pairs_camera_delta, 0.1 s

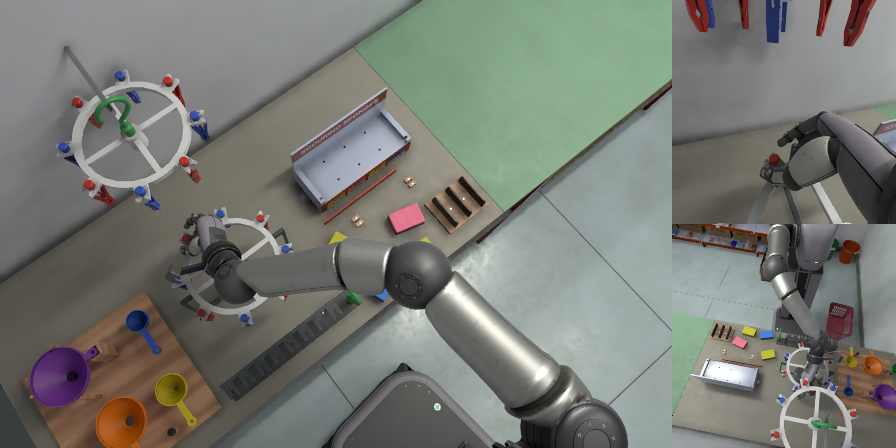R -277 24 958, -68 16 71, 8 -95 29, 19, tips 13 18 105, 13 61 106, 6 37 62, -8 34 55. Base. Camera 1092, 0 -29 -96

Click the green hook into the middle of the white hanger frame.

position x=+14 y=+1 z=-18 rotation rx=+0.4 ry=+0.5 rz=+1.4 grip=+1 thumb thumb_x=+0 thumb_y=+0 thumb_z=+0 index index_x=+0 index_y=+0 index_z=+0 middle middle_x=+0 middle_y=+0 middle_z=+0 ring ring_x=+0 ring_y=+0 ring_z=+0
